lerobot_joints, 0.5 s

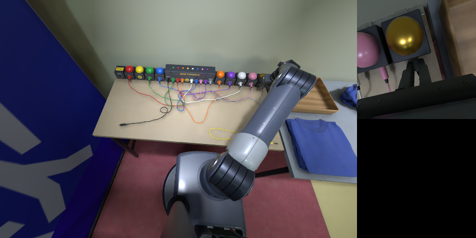R joints 34 77 33 14 55 -40, 678 -362 38, 34 1 -94, 0 -100 -1, 12. Torso joints 498. Base. Head 5 62. Camera 4 157 729, 47 4 -88, 9 -100 0
{"j1.pos": 33.8, "j2.pos": 76.7, "j3.pos": 33.0, "j4.pos": 13.7, "j5.pos": 54.8, "j6.pos": -40.3, "grip.pos": 11, "t1.pos": 498.0, "forward.pos": 0.0, "left.pos": 0.0, "turn_left.pos": 0.0, "pan.pos": 5.0, "tilt.pos": 61.9}

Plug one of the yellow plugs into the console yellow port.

{"j1.pos": 33.9, "j2.pos": 76.2, "j3.pos": 33.9, "j4.pos": 13.9, "j5.pos": 54.5, "j6.pos": -40.5, "grip.pos": 25, "t1.pos": 498.1, "forward.pos": 0.5, "left.pos": 0.1, "turn_left.pos": 0.0, "pan.pos": 5.0, "tilt.pos": 61.9}
